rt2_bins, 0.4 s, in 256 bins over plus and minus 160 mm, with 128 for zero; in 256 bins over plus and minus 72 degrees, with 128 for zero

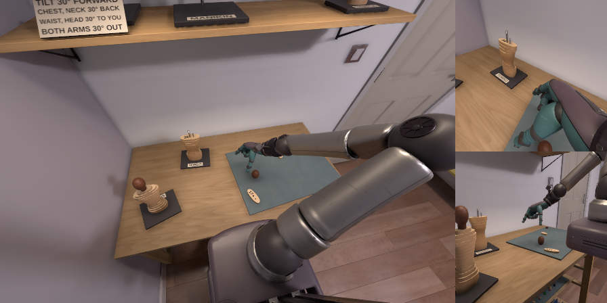R 444 -24 162, -11 45 -89, 97 24 0, 65, tips 15 -8 124, 15 101 125, 6 44 74, -10 40 66, -21 39 60. Base. Camera 15 137 805, 61 -13 -78, -21 -98 0

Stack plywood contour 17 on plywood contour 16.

0 74 96 90 127 128 138 84 128 128 128 128 128 128 128 128 128 128 128 128 128 128 128 128 128 128
